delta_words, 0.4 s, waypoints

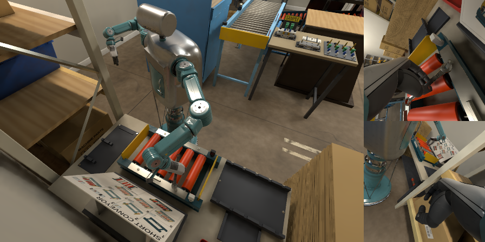R -494 746 1224, 0 100 0, 24 0 -97, 9, tips 17 30 106, 18 64 107, 7 44 75. L -19 828 375, -4 95 30, -99 -8 11, 9, tips 15 -35 124, 21 -58 126, 4 -59 125. Base. Camera 941, 1 76 65, 100 -1 0

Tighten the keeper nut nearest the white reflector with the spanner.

R right 0 close 1t500500500i500500500m500500500 L left 10 down 1 near 3 ccw 7 close 9t501489497i499508497m500504499 B500500500
